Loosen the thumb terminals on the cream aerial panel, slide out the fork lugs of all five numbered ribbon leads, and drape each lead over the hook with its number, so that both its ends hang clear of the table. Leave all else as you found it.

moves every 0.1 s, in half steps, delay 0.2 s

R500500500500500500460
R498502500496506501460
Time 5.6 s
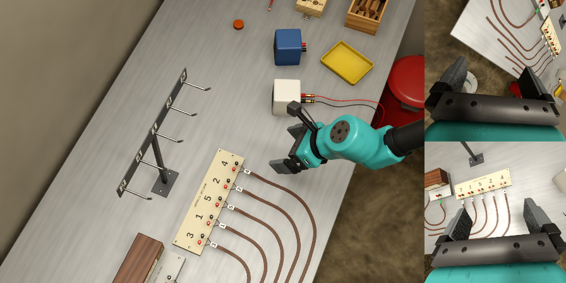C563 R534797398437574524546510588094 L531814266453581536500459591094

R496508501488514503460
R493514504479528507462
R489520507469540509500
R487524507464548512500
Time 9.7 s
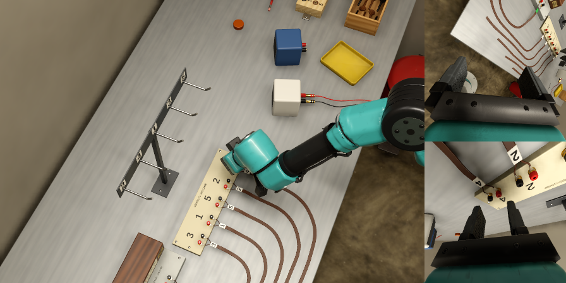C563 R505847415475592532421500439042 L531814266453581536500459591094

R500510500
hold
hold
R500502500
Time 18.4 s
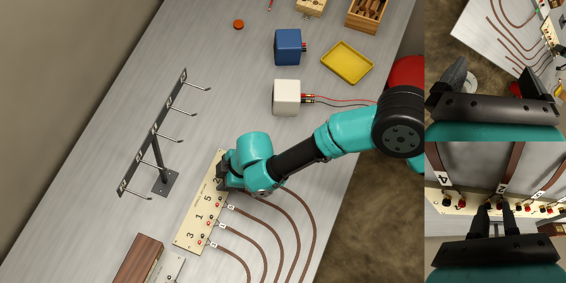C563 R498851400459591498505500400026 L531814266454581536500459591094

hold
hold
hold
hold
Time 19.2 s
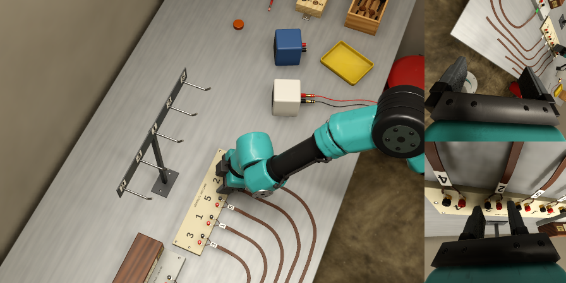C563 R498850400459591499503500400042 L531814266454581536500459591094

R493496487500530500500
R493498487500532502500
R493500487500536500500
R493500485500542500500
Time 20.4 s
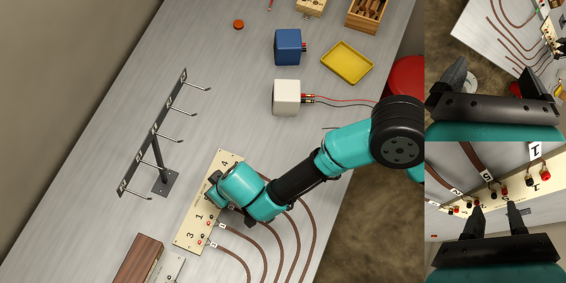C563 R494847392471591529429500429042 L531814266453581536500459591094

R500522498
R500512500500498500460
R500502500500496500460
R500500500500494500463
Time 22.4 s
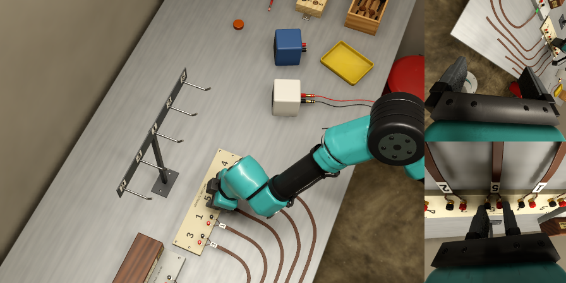C563 R492851388459591505486499401027 L531814266453581536500459591094

R500500502502484500500
R498500502502494500500
R499500504
hold
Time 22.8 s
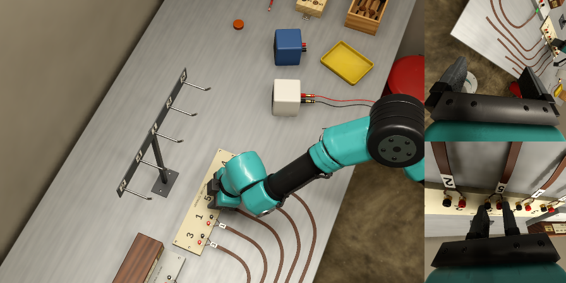C563 R492851387459591498503500400026 L531814266454581536500459591094

hold
hold
R500500500500500500500
hold
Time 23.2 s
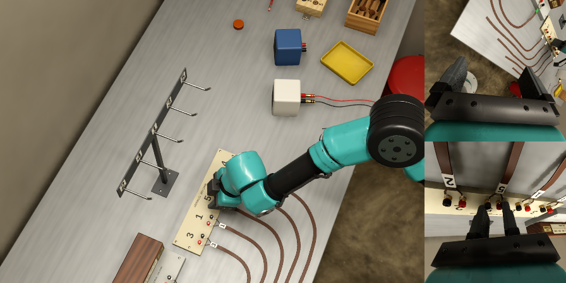C563 R492851387459591498504500400026 L531814266454581536500459591094

hold
hold
R500500500500500500500
hold
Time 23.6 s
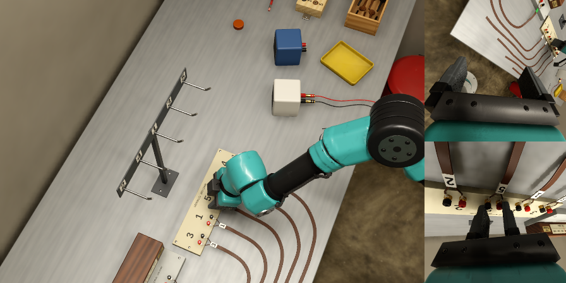C563 R492851387459591498505500400026 L531814266454581536500459591094

hold
hold
R500500500500502500517
hold
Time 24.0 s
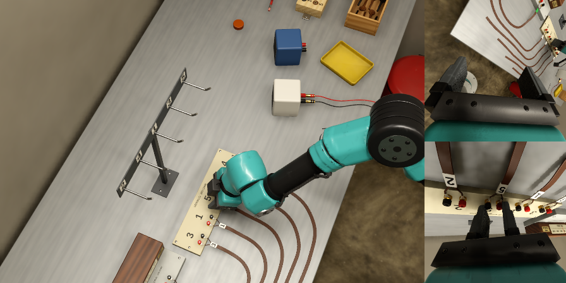C563 R492851387459591498506500400025 L531814266454581536500459591094

hold
hold
R498496500500502500500
R498482502500506498500
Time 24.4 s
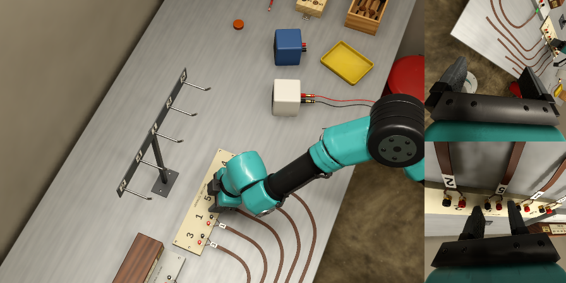C563 R492851387459591498505500400042 L531814266453581536500459591094

R497470503500510498500
R495478497500518500500
R494492491500528500500
R493496487502534502500
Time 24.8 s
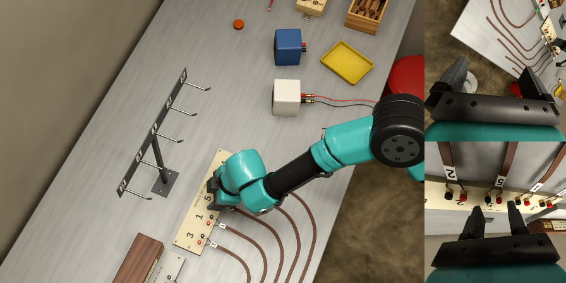C563 R492847387459591499501500400042 L531814266453581536500459591094

R493498485502540502500
R492500483500546502500
R492500483500548502500
R492500481500548502500
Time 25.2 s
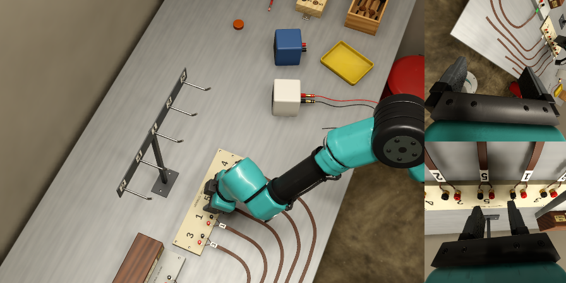C563 R491846385460591510476501403042 L531814266454581536500459591094

R492500481500550502500
R494500481500550500500
R494504483500548500500
R494510483500542502500
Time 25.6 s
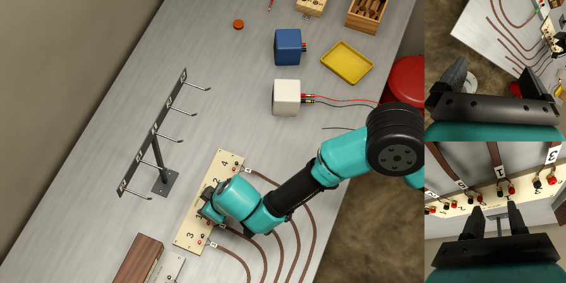C563 R489846381466591524442500418042 L531814266453581536500459591094

R495518489500526502500
R499526494500510500500
R500520500
R500508500500498500460
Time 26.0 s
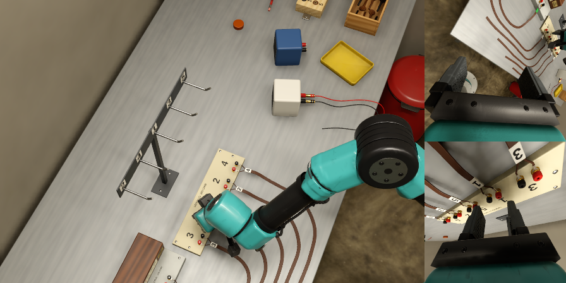C563 R488848377474590533421500439042 L531814266453581536500459591094

R500502500500494500460
R500500500500492500460
R500500500500494500500
R500500500500492500500
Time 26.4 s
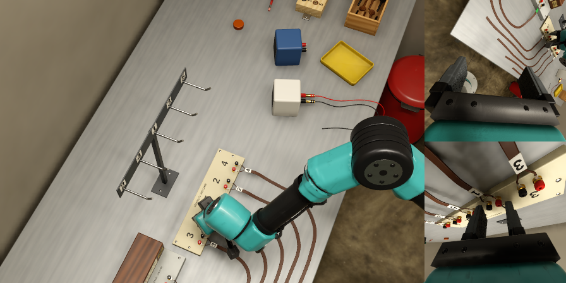C563 R488851377474591533421500438031 L531814266453581536500459591094

R500500498500480500500
R498500498500466500500
R498500498500462498500
R498500498500462498500
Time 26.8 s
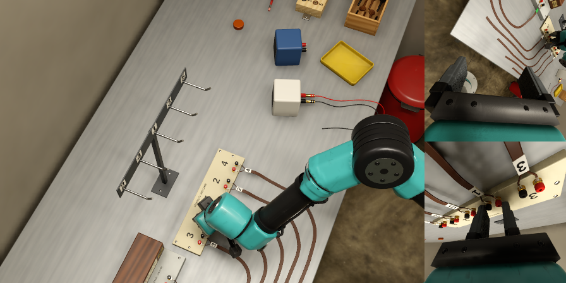C563 R487851377471590531426500433026 L531814266454581536500459591094

R500500498500462500500
R500498498500460500500
R498500498500462500500
R500500498500462500500
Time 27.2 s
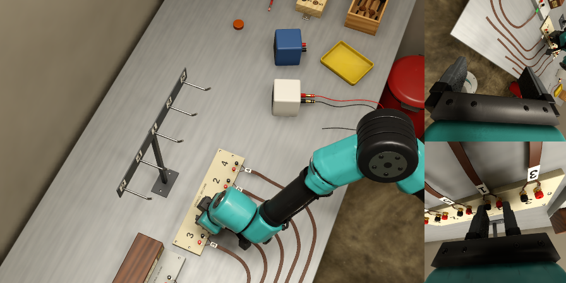C563 R487851376464591522447500415027 L531814266454581536500459591094

R500500498500462500500
R500500498500464500500
R500500500500466500500
R500500500500468500500
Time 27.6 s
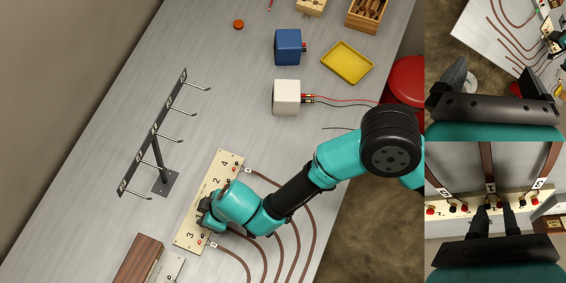C563 R486851375459591511473500404027 L531814266454581536500459591094

R500500500500472500500
R500500500500476500500
R498500502500486500500
hold
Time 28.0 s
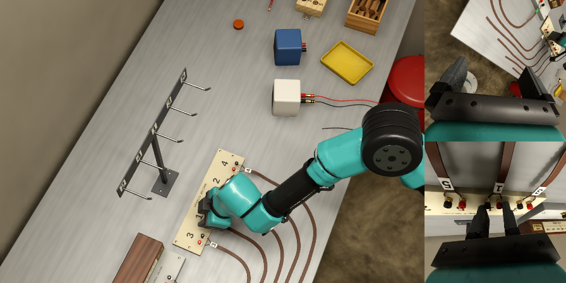C563 R486851375458591501497500400026 L531814266453581536500459591094

hold
hold
hold
R500500500500500500500
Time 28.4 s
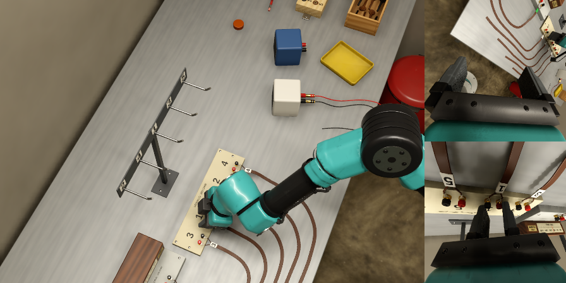C563 R486851374458591498504500400026 L531814266454581536500459591094

hold
hold
hold
R500500500500500500500
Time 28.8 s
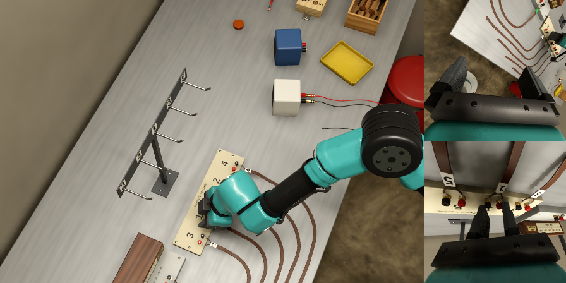C563 R486851374457590498505500400026 L531814266454581536500459591094

hold
hold
hold
R500500500500502500517
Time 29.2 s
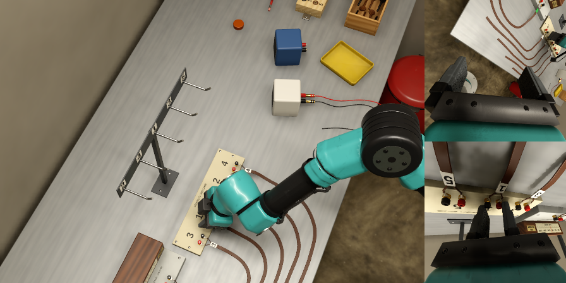C563 R486851374457590497506500400025 L531814266454581536500459591094

hold
hold
hold
hold
